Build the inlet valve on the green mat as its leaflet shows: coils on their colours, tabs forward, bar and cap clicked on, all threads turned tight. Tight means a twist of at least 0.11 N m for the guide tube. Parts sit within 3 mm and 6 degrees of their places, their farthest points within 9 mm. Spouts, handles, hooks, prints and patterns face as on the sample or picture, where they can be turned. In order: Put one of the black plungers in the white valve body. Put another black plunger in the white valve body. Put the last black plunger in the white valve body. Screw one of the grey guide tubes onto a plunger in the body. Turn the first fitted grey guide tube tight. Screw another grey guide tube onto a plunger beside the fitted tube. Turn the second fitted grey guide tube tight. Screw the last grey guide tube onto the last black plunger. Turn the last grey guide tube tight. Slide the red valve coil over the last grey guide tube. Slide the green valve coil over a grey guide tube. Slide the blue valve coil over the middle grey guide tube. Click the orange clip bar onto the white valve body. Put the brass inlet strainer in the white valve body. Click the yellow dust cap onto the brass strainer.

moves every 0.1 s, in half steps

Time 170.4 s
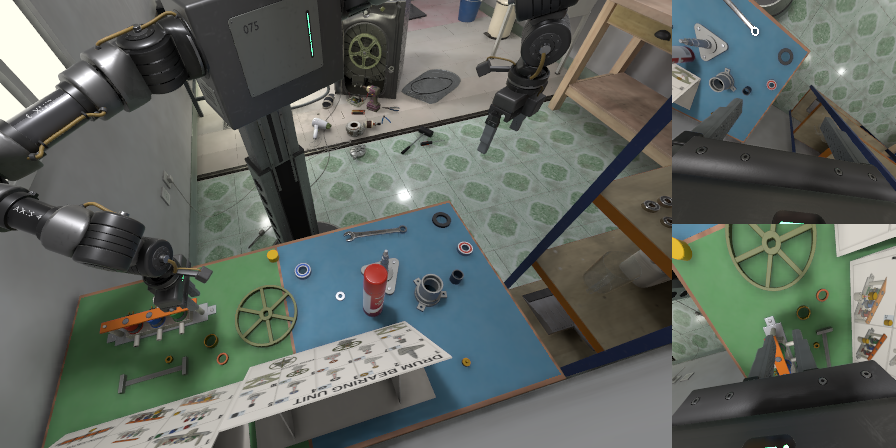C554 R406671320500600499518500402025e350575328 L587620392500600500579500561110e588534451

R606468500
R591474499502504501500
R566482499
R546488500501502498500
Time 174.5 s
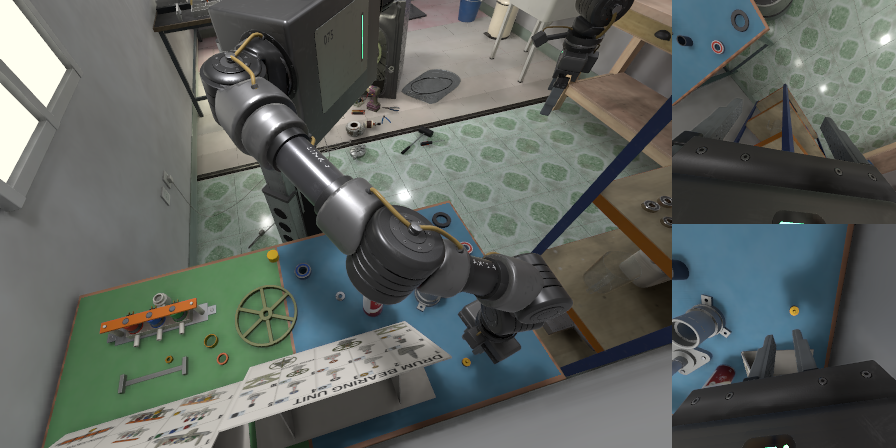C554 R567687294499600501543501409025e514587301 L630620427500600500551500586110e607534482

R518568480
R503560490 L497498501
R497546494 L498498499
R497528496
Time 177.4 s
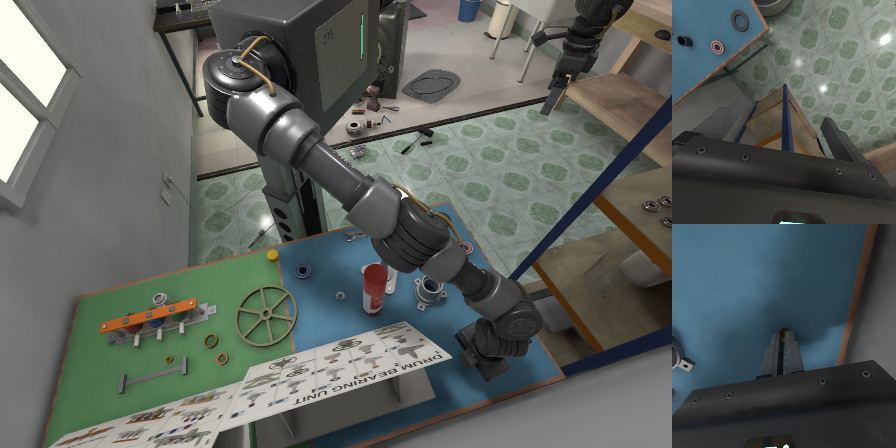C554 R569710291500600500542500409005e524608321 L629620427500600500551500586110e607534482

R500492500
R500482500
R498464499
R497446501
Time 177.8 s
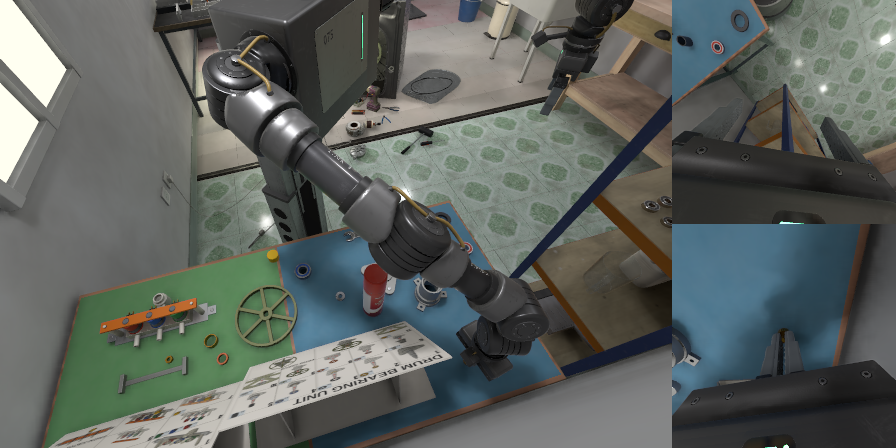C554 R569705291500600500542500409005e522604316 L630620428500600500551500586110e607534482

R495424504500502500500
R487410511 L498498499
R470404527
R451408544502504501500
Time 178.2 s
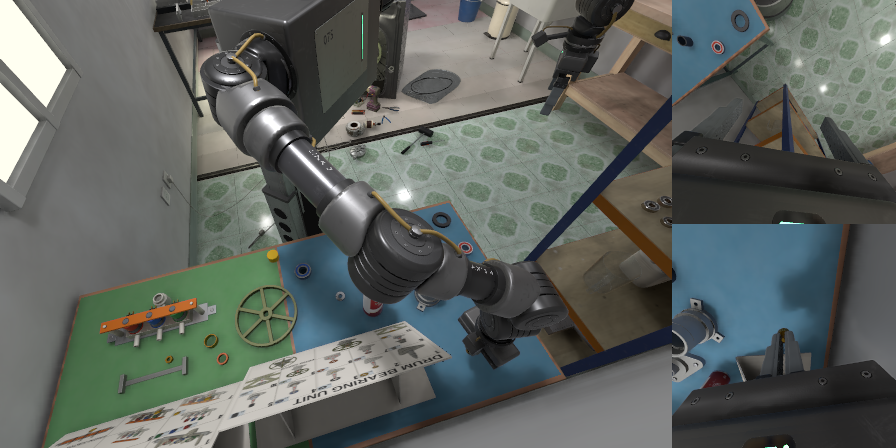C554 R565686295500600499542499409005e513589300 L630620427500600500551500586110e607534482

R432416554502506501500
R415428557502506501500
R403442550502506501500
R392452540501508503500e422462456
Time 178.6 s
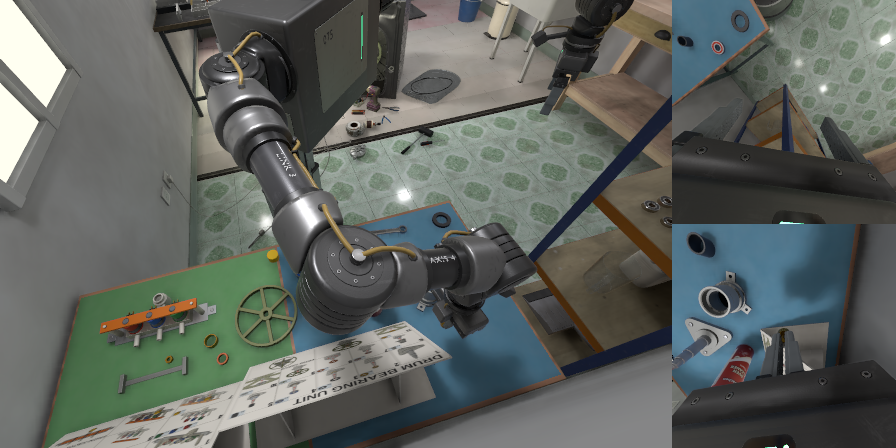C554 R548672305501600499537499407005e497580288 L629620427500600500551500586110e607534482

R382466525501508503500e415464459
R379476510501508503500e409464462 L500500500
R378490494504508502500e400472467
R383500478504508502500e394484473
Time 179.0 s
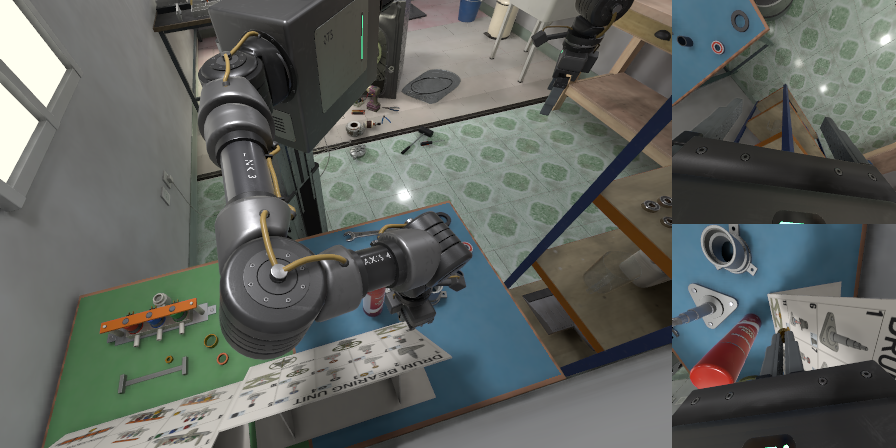C554 R523667306501600500532499405005e478573280 L630620427500600500551500586110e607534482

R398512470501508503500e404496480
R421520469
R450524475 L502500501
R470524484502502501500
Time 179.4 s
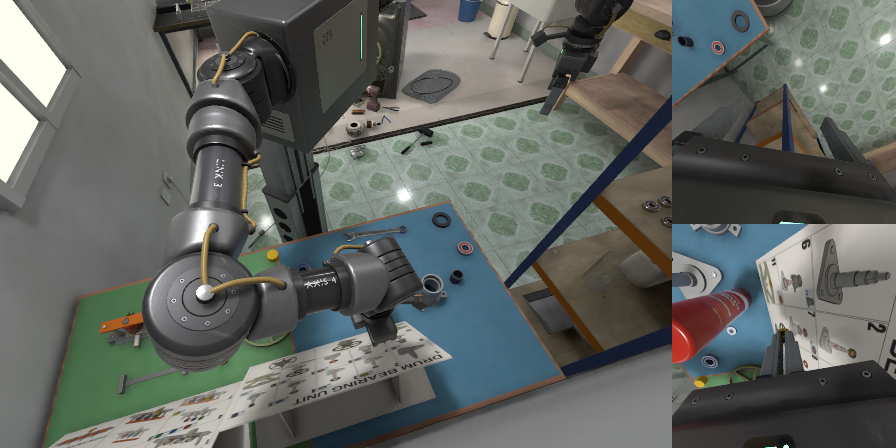C554 R509671300500600500530500404005e461574277 L629620427500600500551500586110e607534482

R488518493
R495510497
R498504499
hold
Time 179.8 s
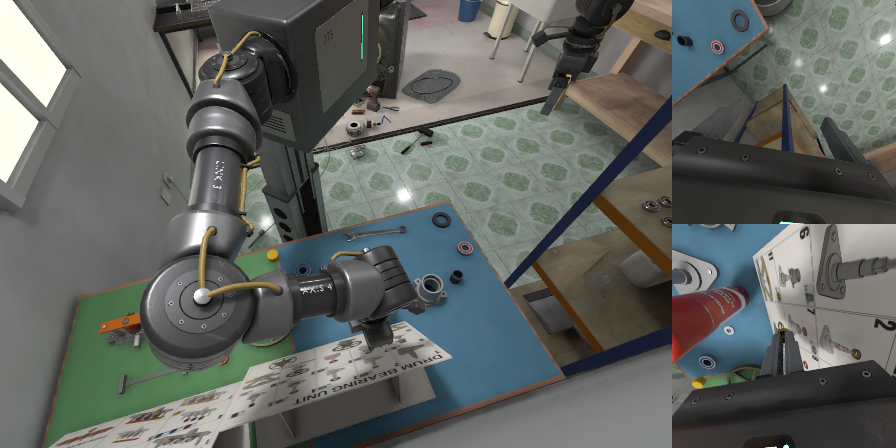C554 R508673300500600500529500404005e459575277 L630620427500600500550500586110e607534482

L498500499
hold
L499500502 B499500499
B497500493
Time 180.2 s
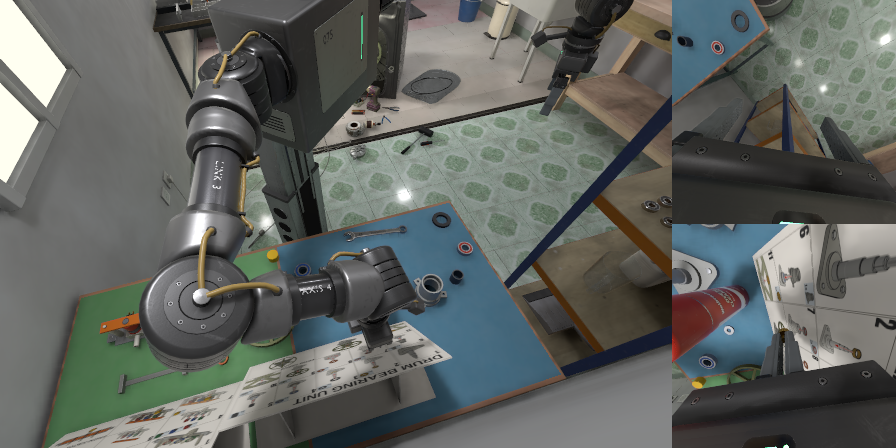C554 R507673300500600500529500404005e459575277 L629620427500600500551500586110e607534482

B491500481
L498498499 B484500467
B478501454
R490498501 L489494499 B473501442
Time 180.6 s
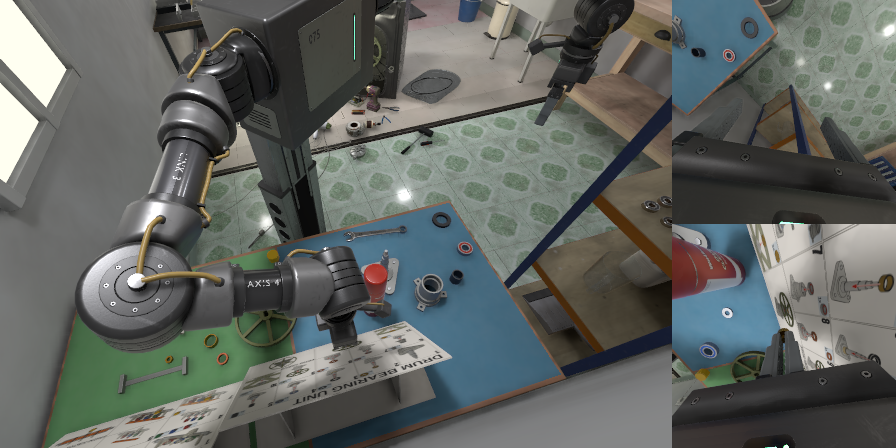C554 R487673301499600500519500402005e441575282 L622620415500600500559500581110e606534474

R491500500 L490496497 B469502434
B465503427
B463503423
R498498504 B462503422
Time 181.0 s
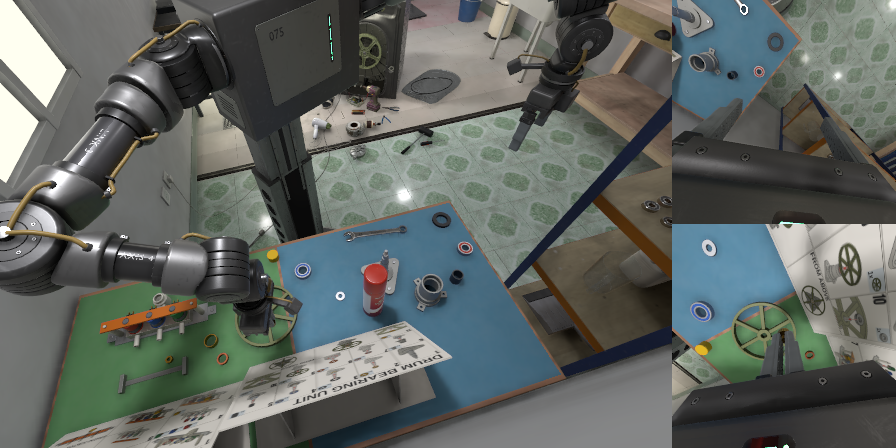C554 R445674309500600501498501400005e398575300 L601620392500600501575500566110e599534454

L501498503 B462503422
B463503425
R502498501 B466503431
B469502438
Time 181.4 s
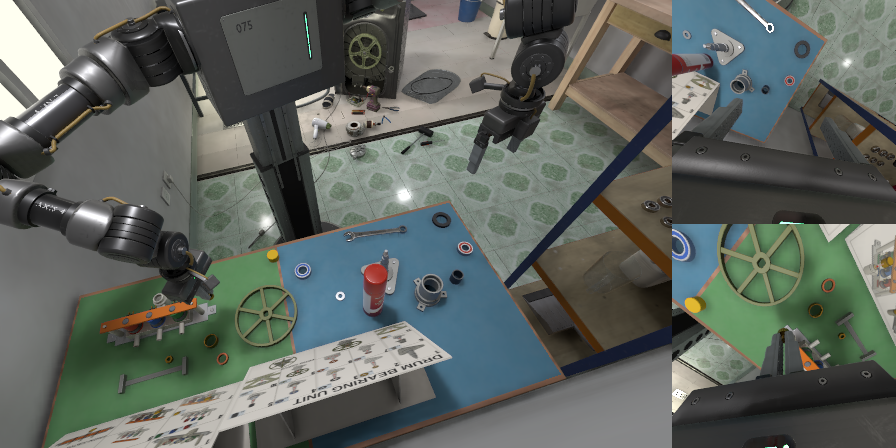C554 R405673327500600500476500403005e357575329 L575619374500600500588499548110e587534434

L504502502 B475502449
R505500498499500502500 B480501460
R508500498 B486501472
L507502499 B492501486
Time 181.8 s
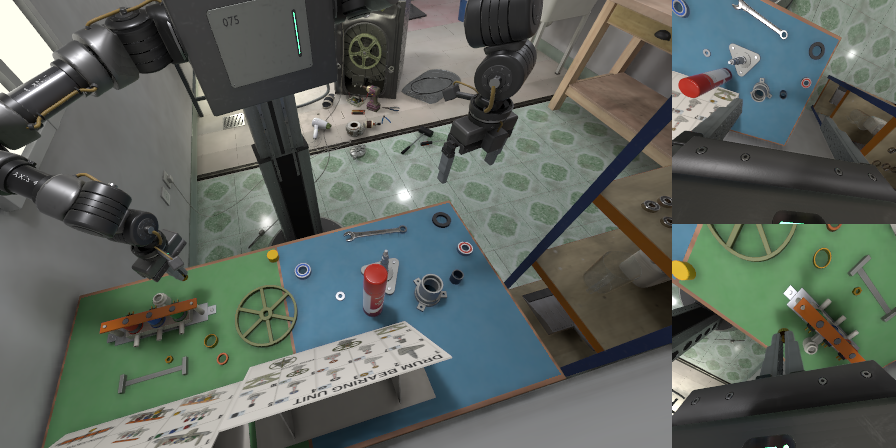C554 R388673339500600500466500406005e337575349 L562619368501600500592499539110e578534425

L507502499
R504500497
hold
hold
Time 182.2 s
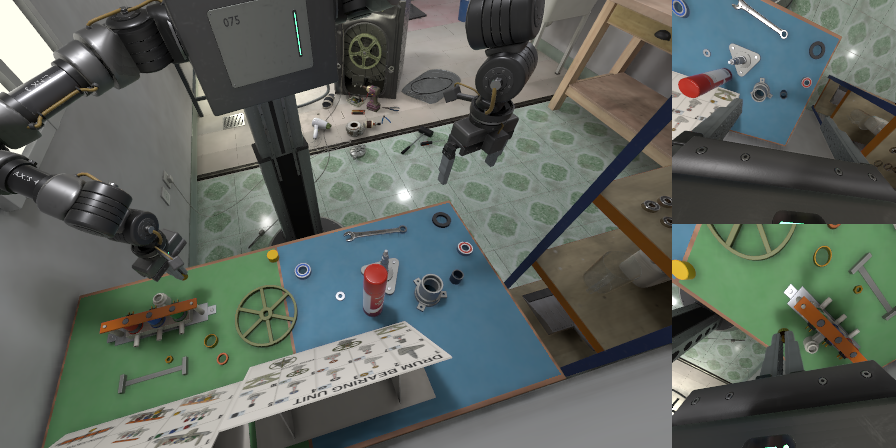C554 R389673339499600500465500406005e336575350 L563620367500600500592500538110e578534425

hold
hold
R493502501 B500500500
R485506499
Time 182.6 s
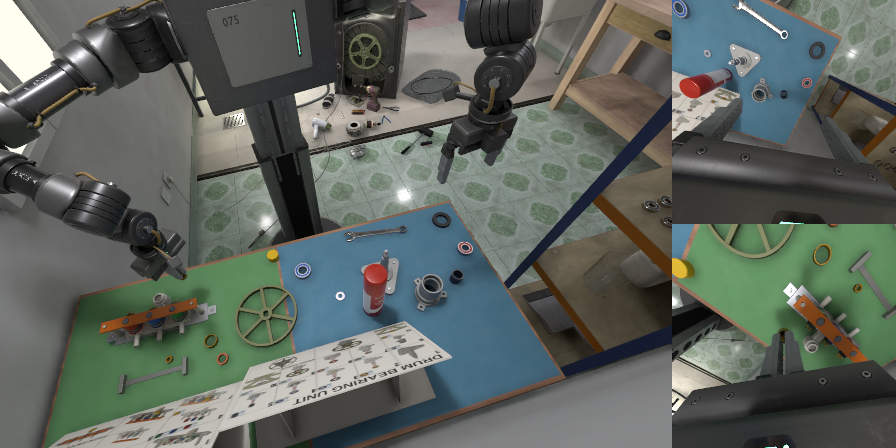C554 R387673339500600500465500406005e336575350 L562620368500600500592500538110e578534425

R470512497500502500500
R454520496500504500500
R433532494500506500500
R418542492500506500500
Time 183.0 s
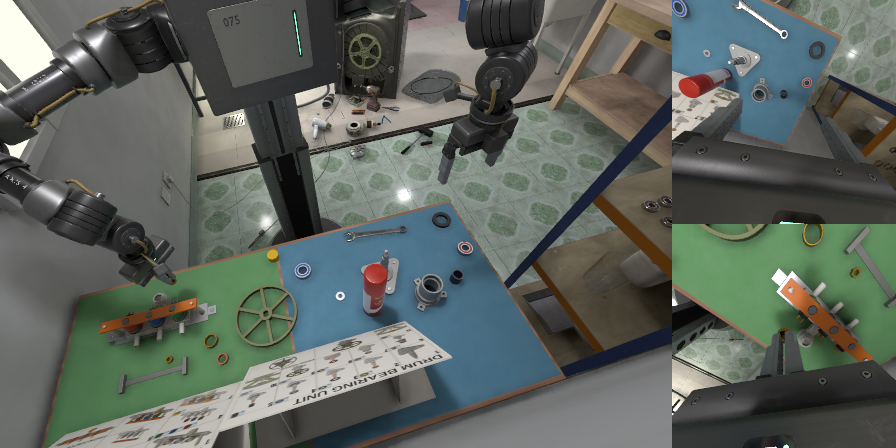C554 R377679338499600500462500407005e330577355 L563620368500600500592500538110e578534425

R411550493498506499500
R411558493498506499500
R426560494500506500500
R446558494500504500500
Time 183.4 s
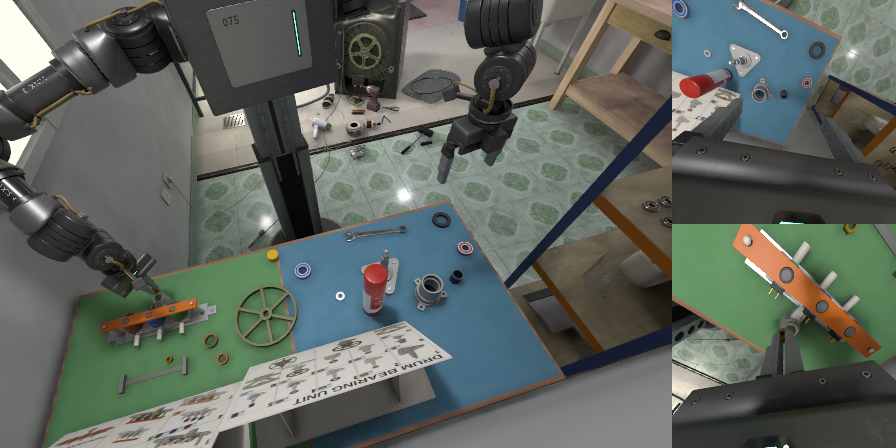C554 R360691337500600501458500409005e322580362 L562620368500600500592500538110e578534425

R470550497
R487538500498502499500
R497520501
R500510500
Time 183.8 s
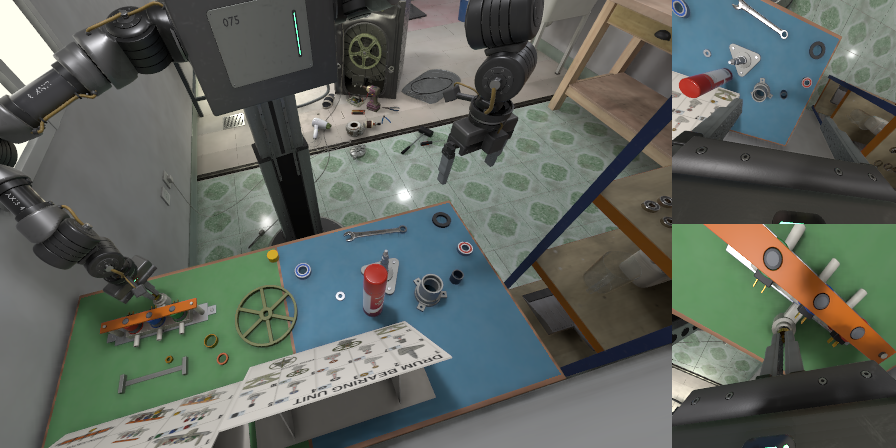C554 R357698336500600500458500409005e322584363 L563620367500600500592500538110e578534425

hold
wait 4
R499500502
R497502501
R496506503
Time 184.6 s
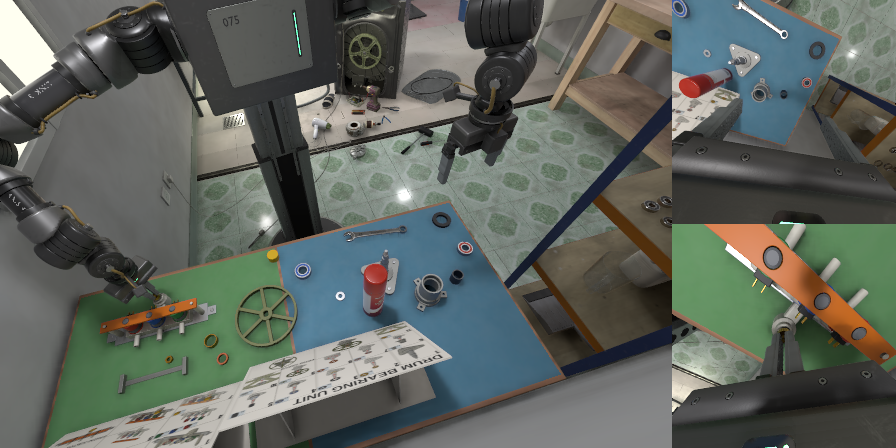C554 R357698336500600500458500409005e322584363 L562620368500600500592500538110e578534425

R499508502
R502508501
R503508499e509500491
R500506500
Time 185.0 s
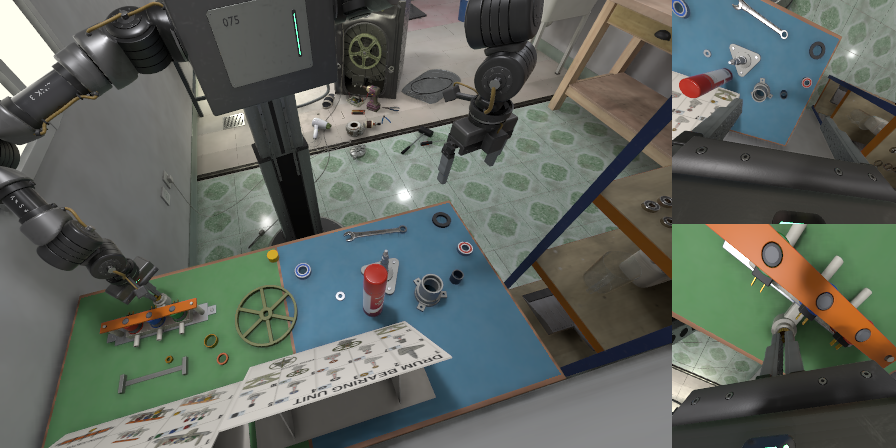C554 R357700337500600500458500409005e323585362 L562620368500600500592500538110e578534425

hold
hold
hold
R499506502
R499508502
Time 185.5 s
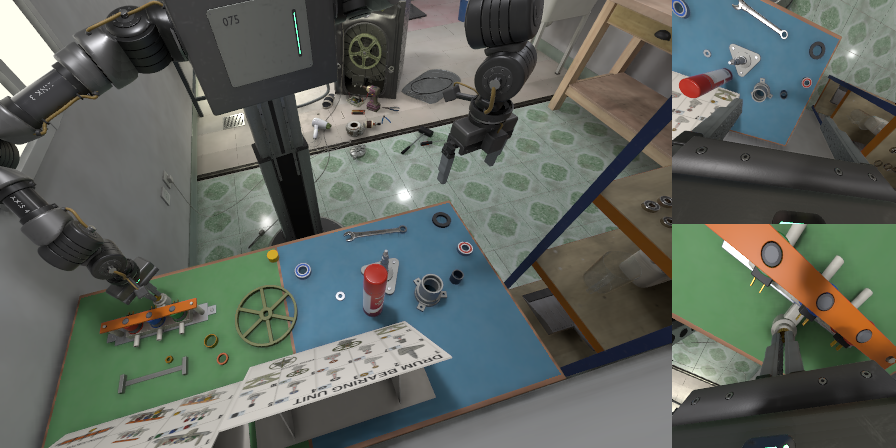C554 R356701337500600500458500409005e323585362 L563620368500600500592500538110e578534425

R500512500
R500510500502500501500
R500510500
R500510500
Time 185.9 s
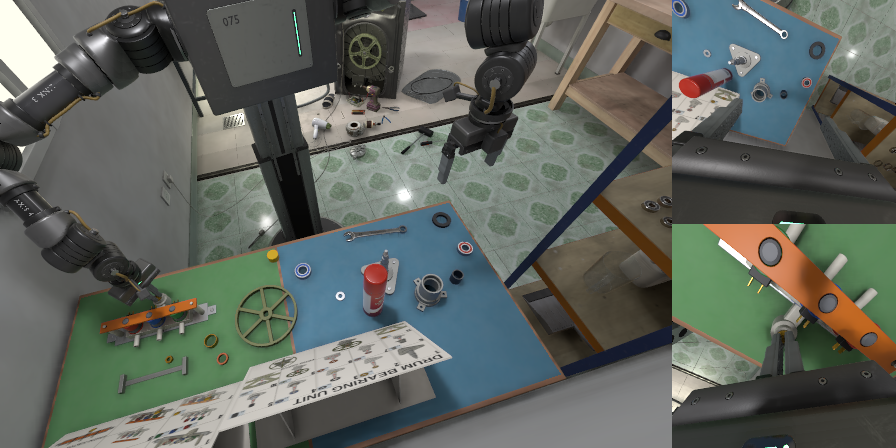C554 R356702337500600500457500410005e324586361 L563620368500600500592500538110e578534425

R500510500
R500510500
hold
hold
hold
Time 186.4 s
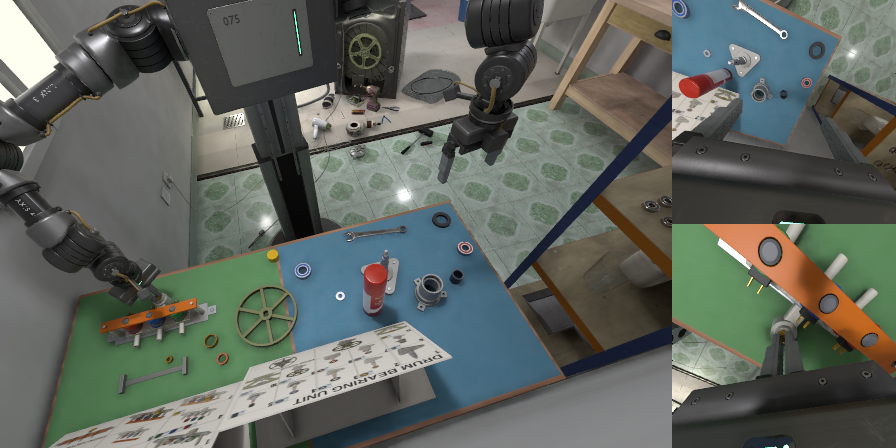C554 R356703337500600500457500410005e325586361 L563620368500600500592500538110e578534425

R500506500
R500502500500500500510
R500502500500500500509
hold
hold
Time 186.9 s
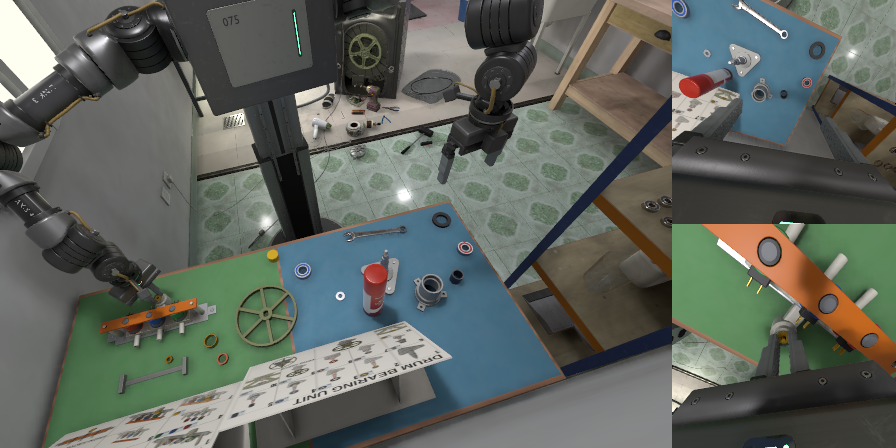C554 R356703337500600500457500410014e324586361 L562620368500600500592500538110e578534425

R502498501
R502490501
R502480501
R505462503
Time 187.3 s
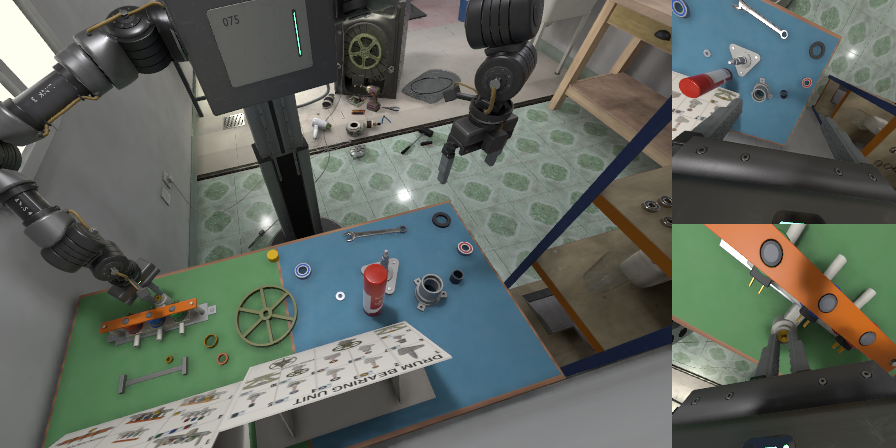C554 R357701337500600500457500409014e324585361 L563620368500600500592500538110e578534425

R517446507500500500539
R538436518
R564434528
R590446539
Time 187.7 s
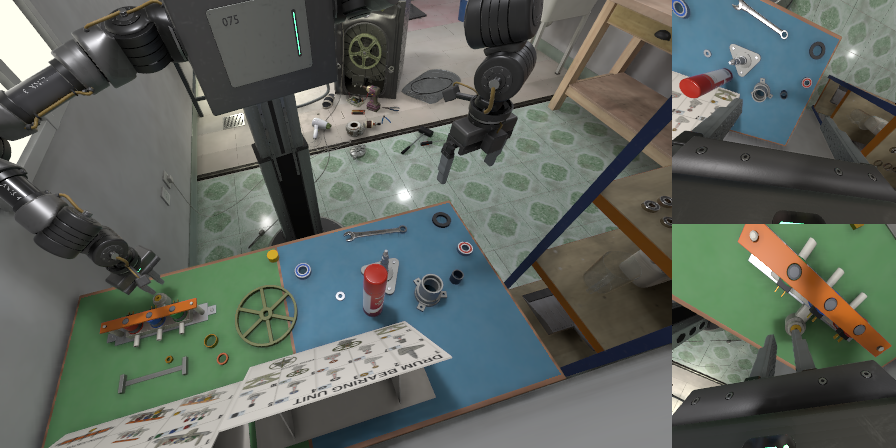C554 R364689340500600500457500410030e322580362 L562620368500600500592500538110e578534425

R607462546e549500456
R617480552e573508440
R619492553e592516434
R620504555e608526433
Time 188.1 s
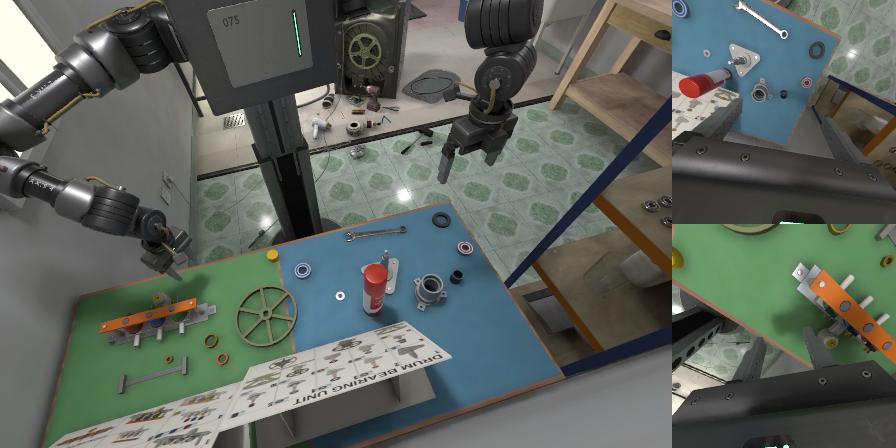C554 R387683350500600500458500409053e335582351 L563620368500600500592500538110e578534425

R622510556e622534438
R620518555e633538447
R618524555e641542458
R617530552e642546472
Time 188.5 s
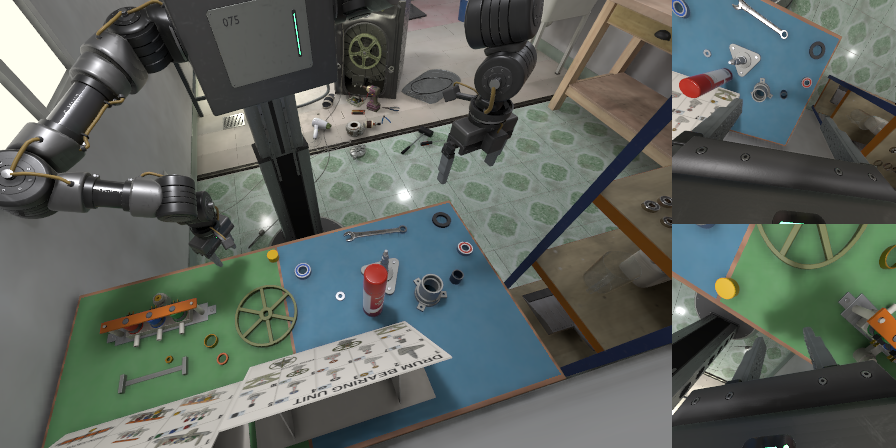C554 R412687362500600500458500409053e363589340 L562620368500600500592500538110e578534425

R610536548e635548486
R596542545
R576544536
R550540525
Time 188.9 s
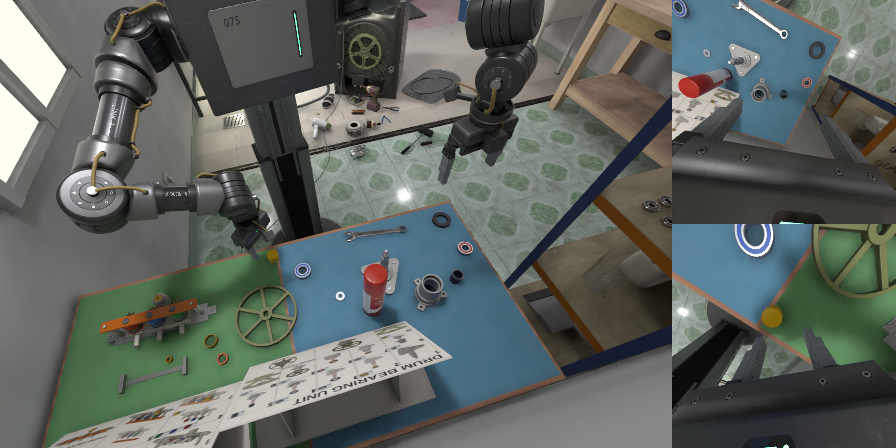C554 R433695371499600500457500409053e388599339 L563620368500600500592500538110e578534425

R527532512
R509522505
R502512501
hold
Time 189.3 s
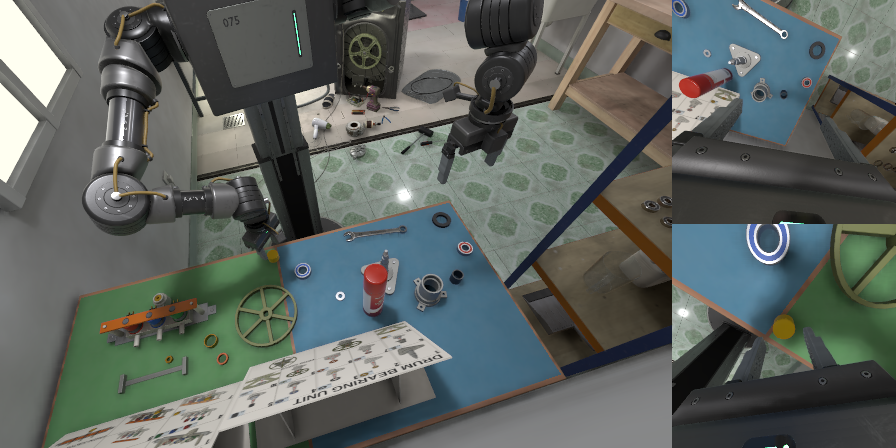C554 R436700372500600500457500410053e392604341 L562620367500600500592500538110e578534425

hold
R500500500
hold
hold
hold
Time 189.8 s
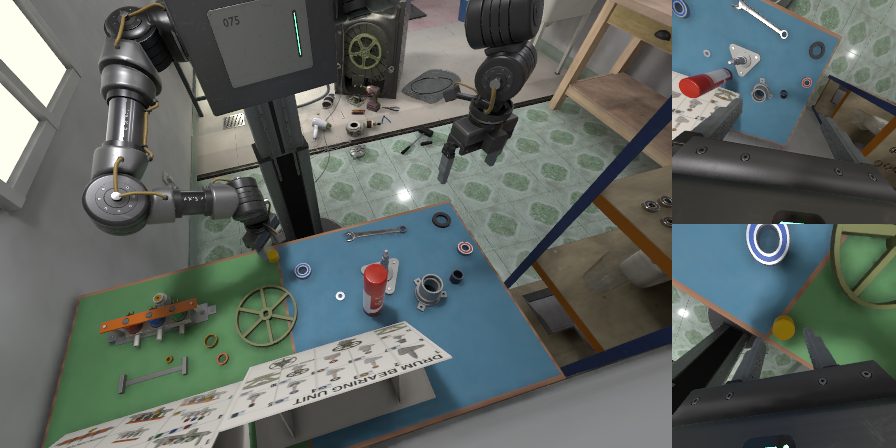C554 R436700372500600500457500409053e391604341 L563620368500600500592500538110e578534425

R500508500
R500518500
R499534502
R499544502
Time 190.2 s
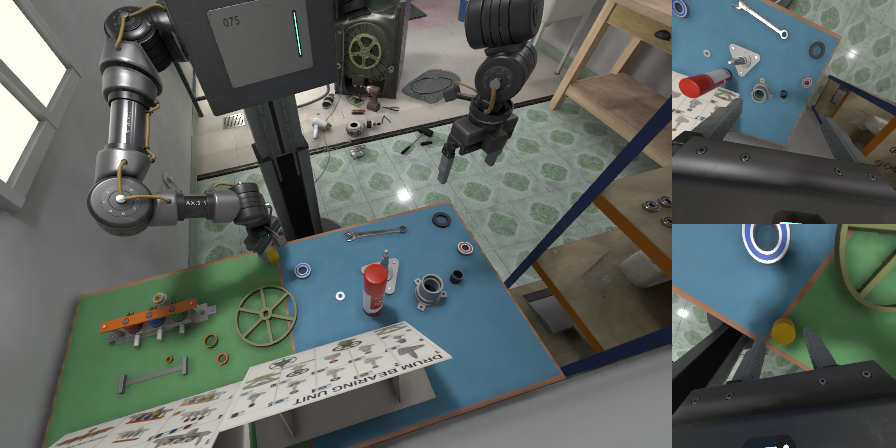C554 R436705372500600500457500410053e391606342 L563620368500600500592500538110e578534425

R499540502
R499528502500500500460
R500514500498500499460
R500506500498500499460
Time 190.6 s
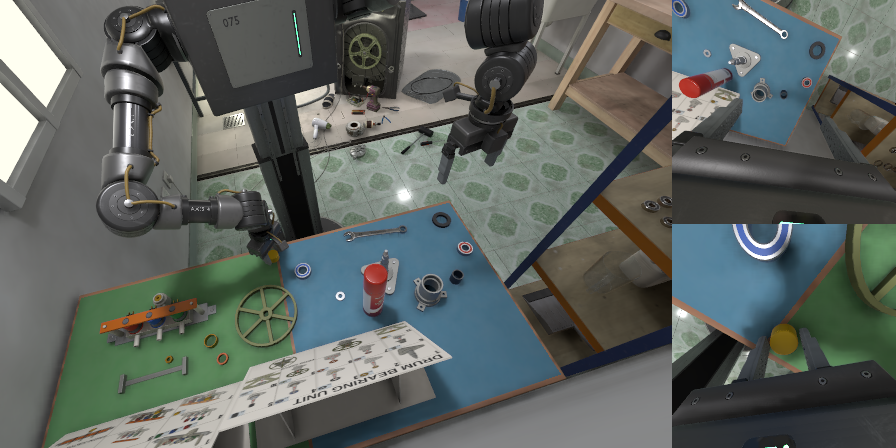C554 R436711372500600500458500409036e391611344 L563620367500600500592500538110e578534425

R500502500500500500460
R500500500500500500490
R500500500500500500490
R500500500500500500490
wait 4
R498492499
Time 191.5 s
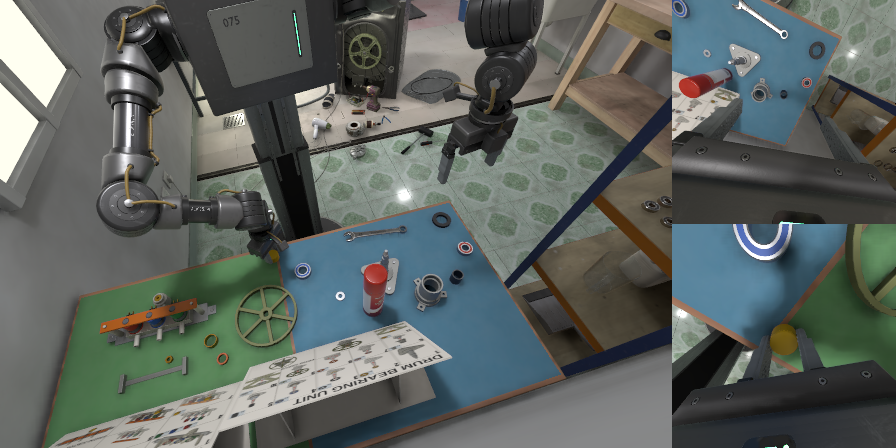C554 R436710372500600500458500409034e391611344 L563620368500600500592500538110e578534425

R495482497
R478468490500502500500
R458458482
R428454468500504500500
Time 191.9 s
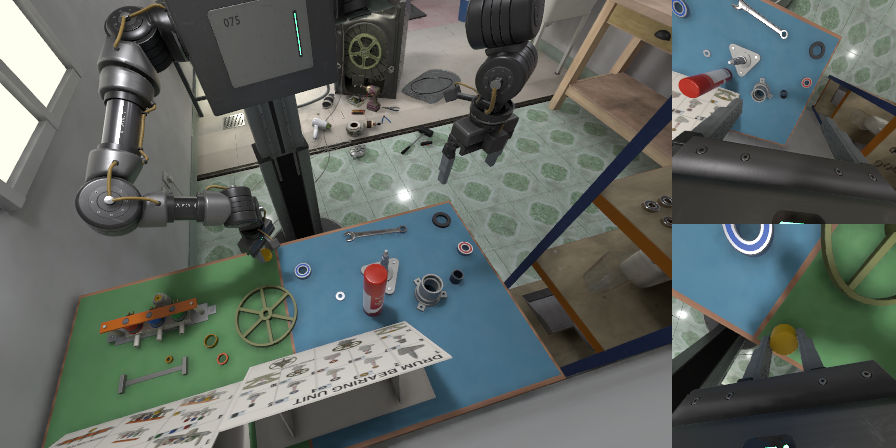C554 R430703370500600500457500410034e386606342 L563620368500600500592500538110e578534425

R405458461501506498500e393446492
R388462451501508498500
R379466446502508501500
R377472445502508501500
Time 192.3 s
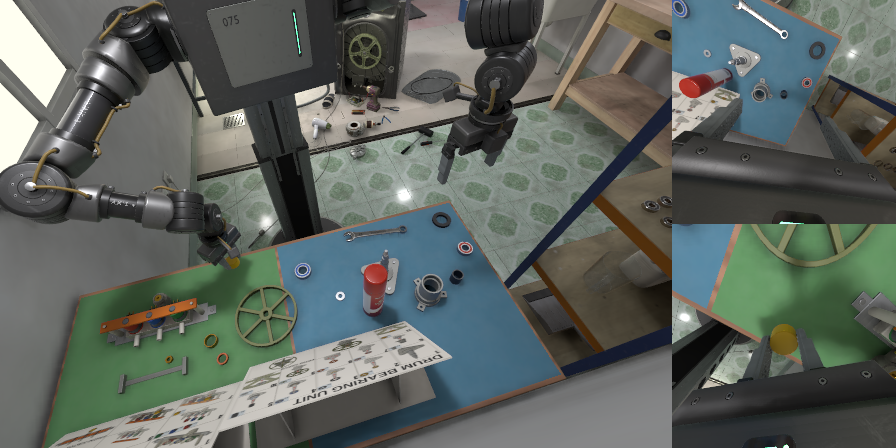C554 R407696359500600500452500412034e361595342 L562620367500600500592500538110e578534425

R377476445500508500500
R377480445500508500500
R374484443499508502500
R374490443499508502500e409462555
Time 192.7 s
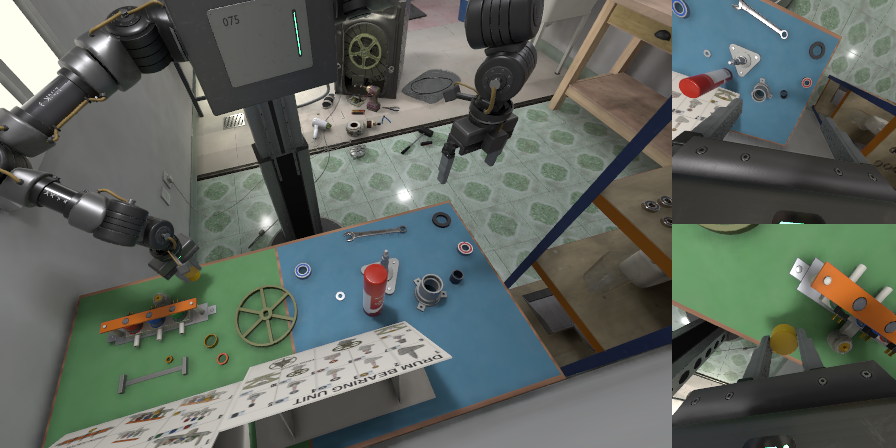C554 R381692348500600500447500415034e335586353 L563620368500600500592500538110e578534425

R377498445500508500500e427468552
R392506451500506500500
R406514459499506502500
R436520470
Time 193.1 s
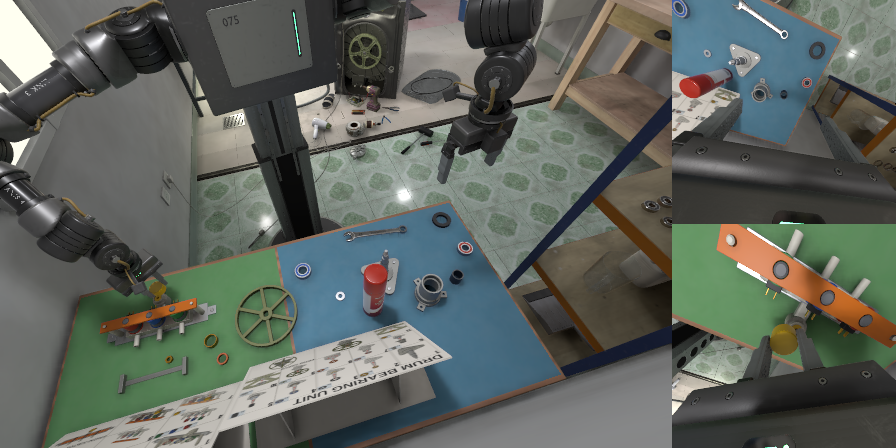C554 R359694338500600500443500418034e323582362 L562620368500600500592500538110e578534425

R464524483
R486520492500502500500
R496512498
hold
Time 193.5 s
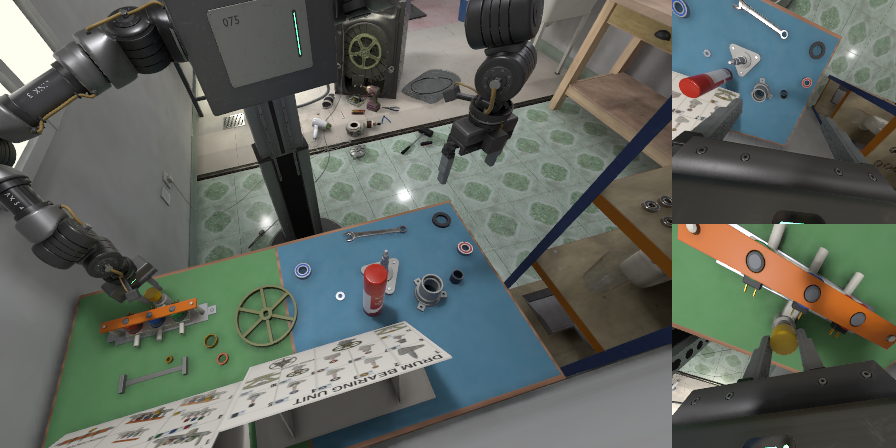C554 R356697337500600501442501418034e322583362 L563620367500600500592500538110e578534425

hold
hold
R500500500
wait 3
R500502500
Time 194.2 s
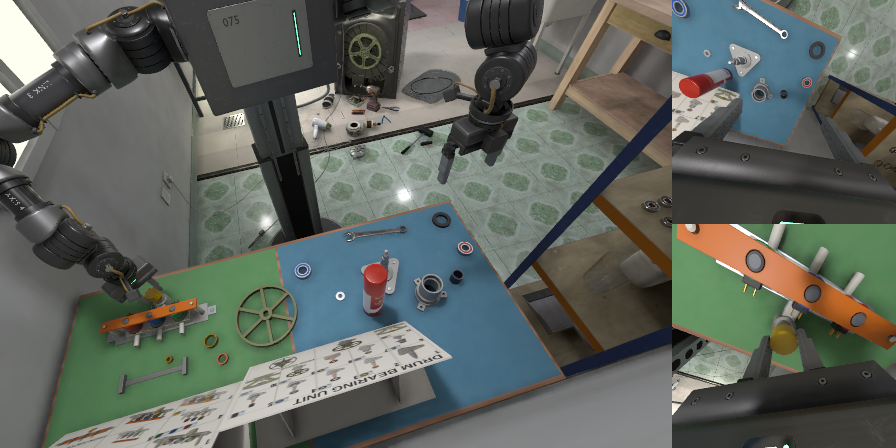C554 R356697337500600501442500418034e322583362 L562620367500600500592500538110e578534425

R500504500
R500508500
R502510501
R502512501
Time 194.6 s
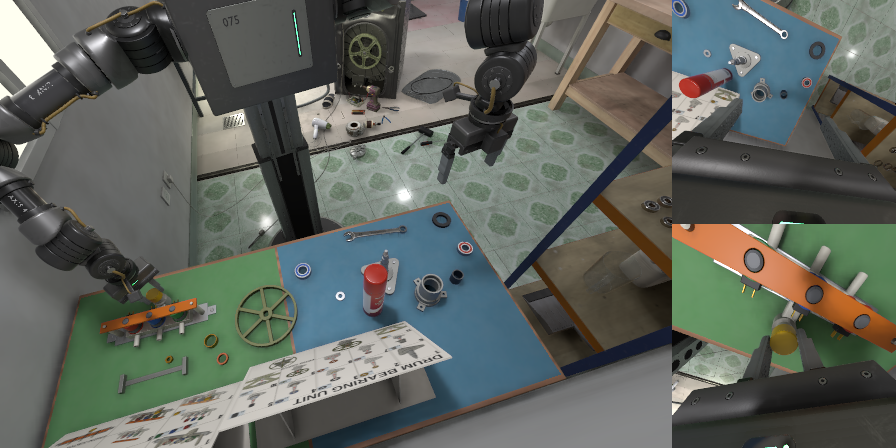C554 R357699337500600501442500418034e323584362 L562620368500600500592500538110e578534425

R500512500498500499500
R499512502
R499510502
R500510500
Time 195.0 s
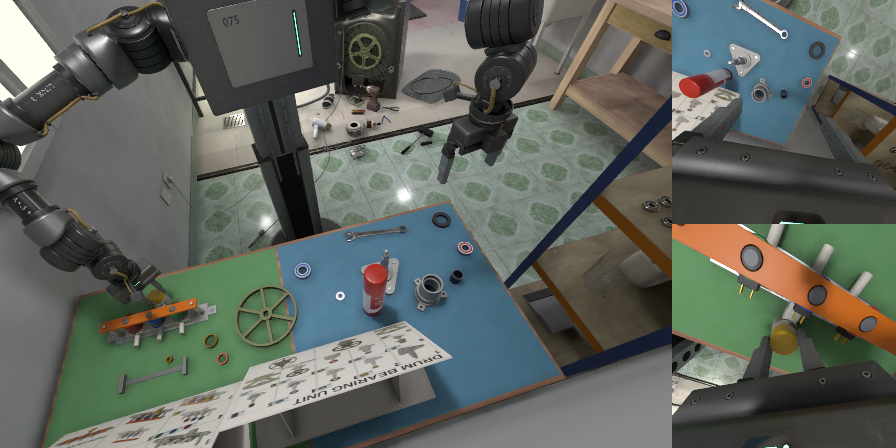C554 R357702337500600500442500418034e323585362 L562620368500600500592500538110e578534425

R500512500
R500512500
hold
hold
R500500500
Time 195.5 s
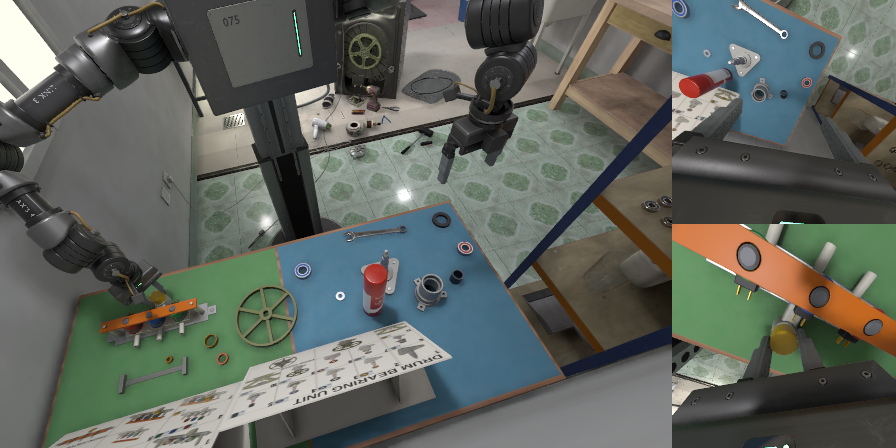C554 R357703337500600500442500418034e324587361 L563620368500600500592500538110e578534425

hold
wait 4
R500504500
R500506500500498500500
R500510500
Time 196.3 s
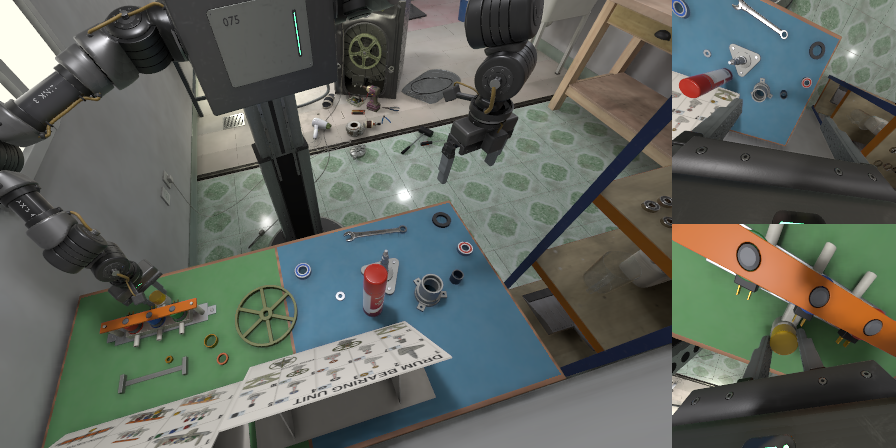C554 R357703337500600500442500418034e324587361 L563620368500600500592500538110e578534425

R500512500
R500516500
R500518500
hold
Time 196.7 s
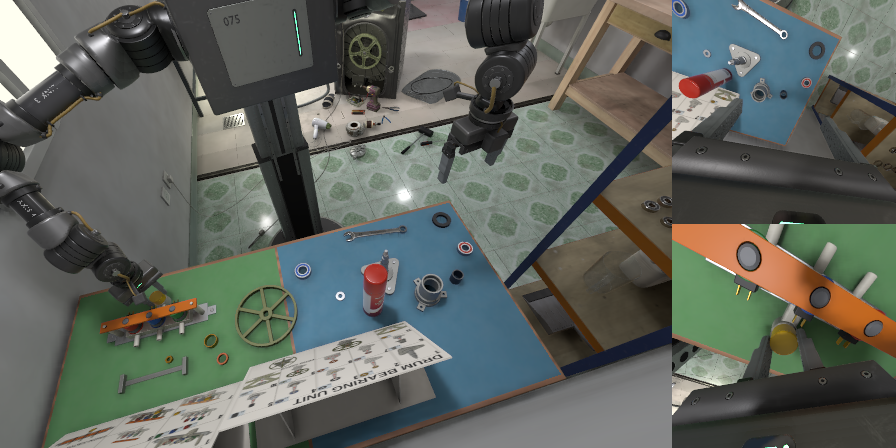C554 R356703337500600500443500418034e325587361 L563620368500600500592500538110e578534425

hold
R500510500
R500502500
R500500500
R500496500500500500500
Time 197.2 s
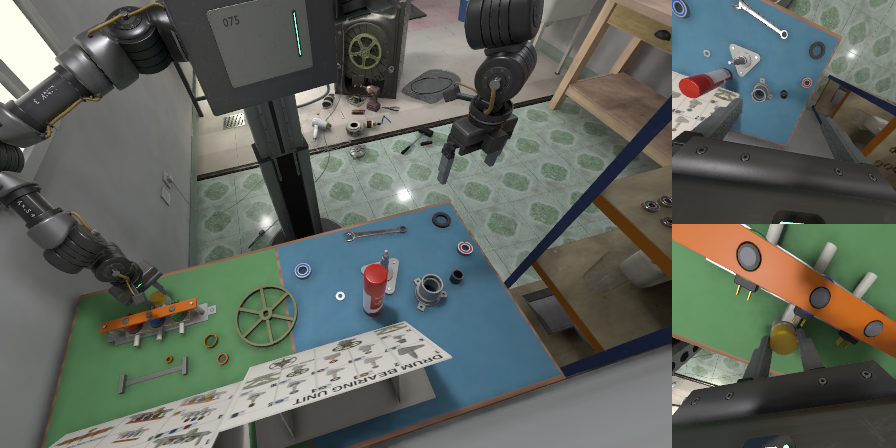C554 R356703337500600500443500418034e324587361 L562620367500600500592500538110e578534425

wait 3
R500498500
R500500500500500500510
R500500500500500500508
hold
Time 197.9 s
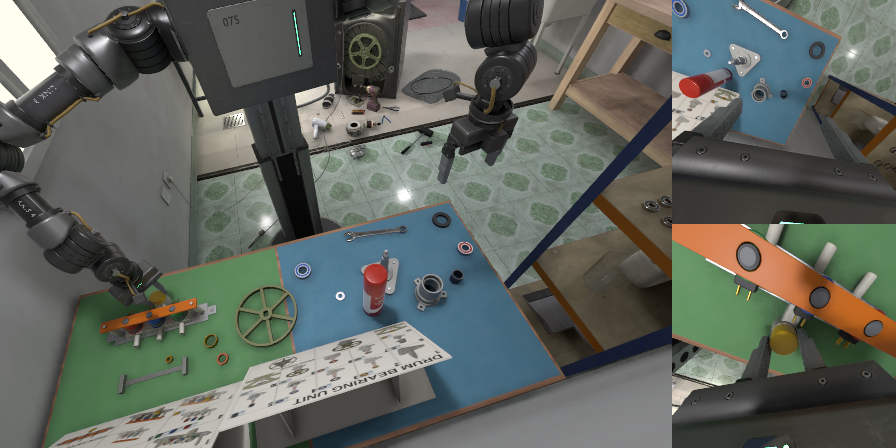C554 R356703337500600500443500418044e324587361 L563620368500600500592500538110e578534425

hold
R500498500
R500492500
R501482503
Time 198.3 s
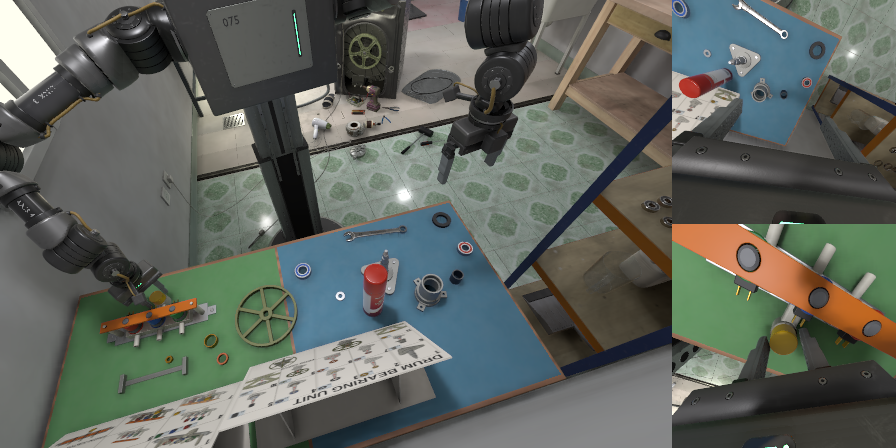C554 R356703336500600500443500418042e324586361 L562620367500600500592500538110e578534425

R502466505
R503448511500500500508
R507426522
R512410533
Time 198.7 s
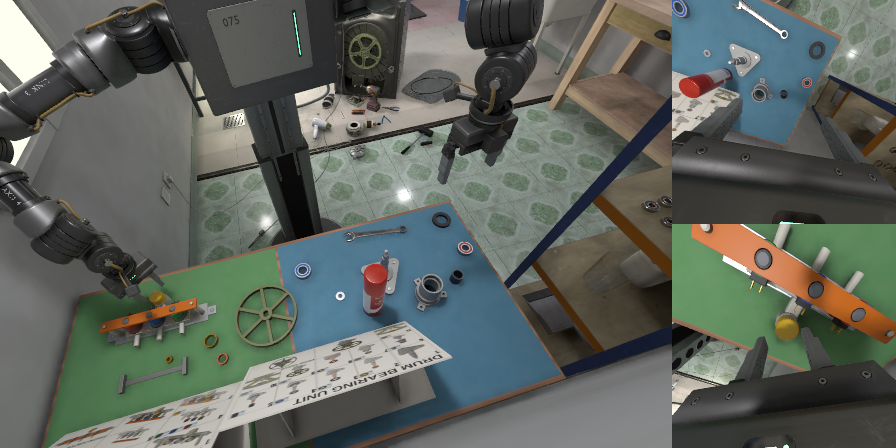C554 R357693339500600500443500418050e320581365 L562620367500600500592500538110e578534425

R515400544
R516398550
R516410547
R514422542
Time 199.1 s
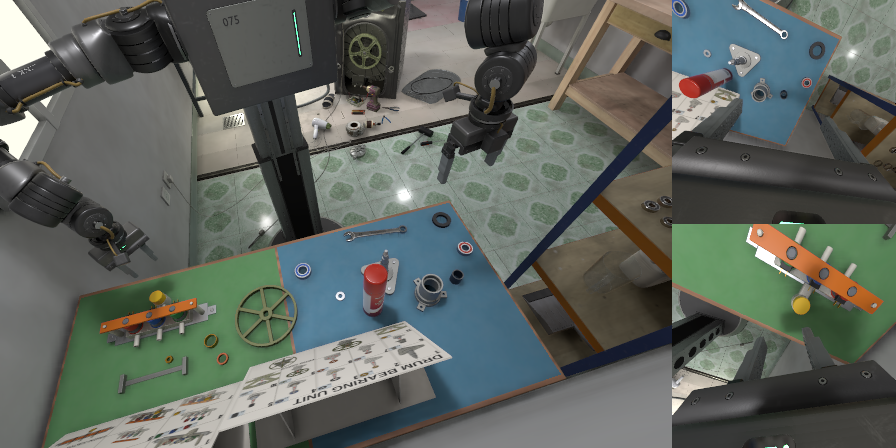C554 R360672348500600499443499418050e312574372 L562620368500600500592500538110e578534425

R511442531
R508462523
R505480512
R503490506
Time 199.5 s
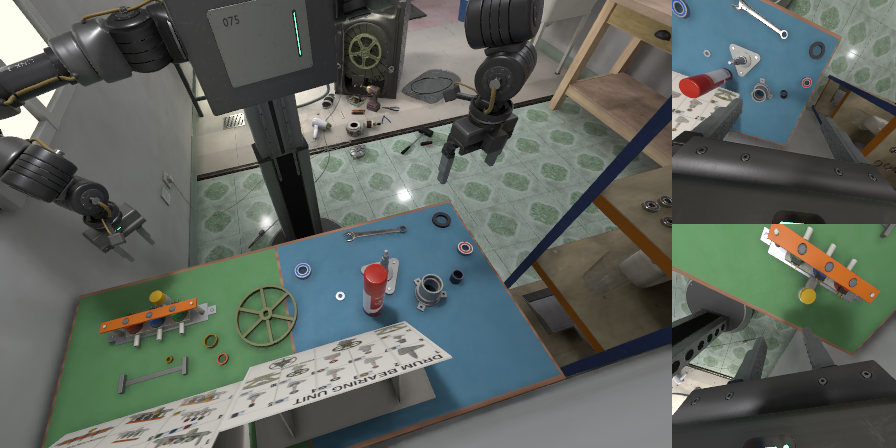C554 R362663353500600499443499418050e310572375 L563620368500600500592500538110e578534425

hold
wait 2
R499500502
hold
hold
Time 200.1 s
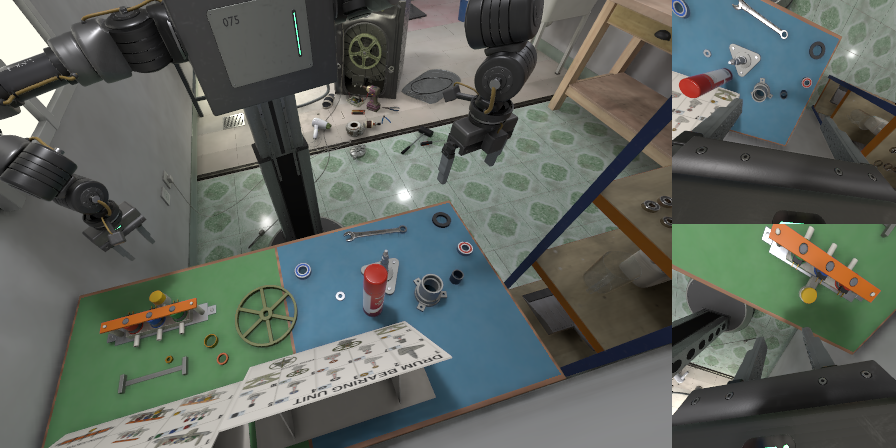C554 R362663353500600500443500418050e310572375 L562620368500600500592500538110e578534425

hold
hold
hold
hold
